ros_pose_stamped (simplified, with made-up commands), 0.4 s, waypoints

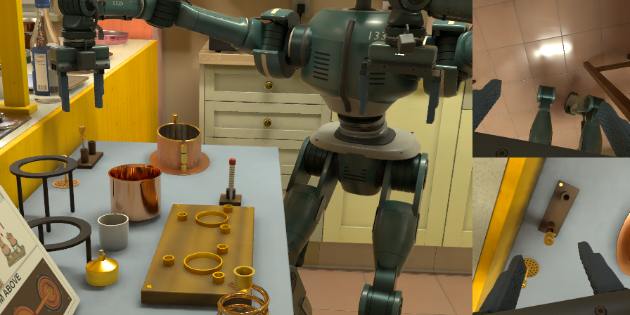R 558 -446 138, 1 0 -100, -87 49 -1, 61. L 450 182 178, 0 0 -100, 0 -100 0, 110. Base. Camera 1533 378 427, -86 -41 -31, -44 90 2
right_pose: {position: {x: 0.5576, y: -0.4455, z: 0.1381}, orientation: {x: -0.506, y: 0.863, z: -0.002, w: 0.007}}
right_gripper: {position: 0.0609}
left_pose: {position: {x: 0.4500, y: 0.1824, z: 0.1782}, orientation: {x: -1.000, y: -0.001, z: 0.000, w: 0.000}}
left_gripper: {position: 0.1100}
base: {forward: 0.0000, left: 0.0000, turn_left: 0.000}

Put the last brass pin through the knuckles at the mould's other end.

right_pose: {position: {x: 0.5601, y: -0.4483, z: 0.0886}, orientation: {x: -0.506, y: 0.863, z: 0.013, w: 0.000}}
right_gripper: {position: 0.0276}
base: {forward: -0.0001, left: 0.0000, turn_left: 0.000}
